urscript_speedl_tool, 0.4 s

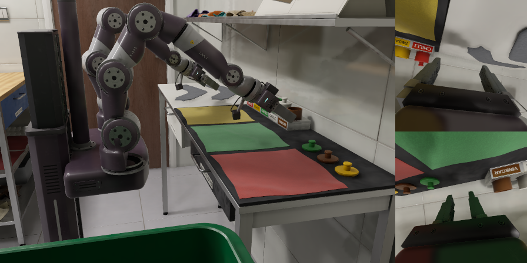R 273 277 1009, 81 57 12, -15 0 99, 36. L 53 274 1508, 72 58 39, -48 0 88, 94. Base. Camera 1208, 0 31 95, 100 0 0

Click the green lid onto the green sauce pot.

speedl(in_tool([0.030, -0.149, 0.029, 0.23, 0.00, 0.16]), a=5) # right
rq_move(158) # right
speedl(in_tool([0.000, 0.000, 0.000, 0.00, 0.00, 0.00]), a=5) # left
rq_move(0) # left
set_base([0.000, 0.000, 0.000])
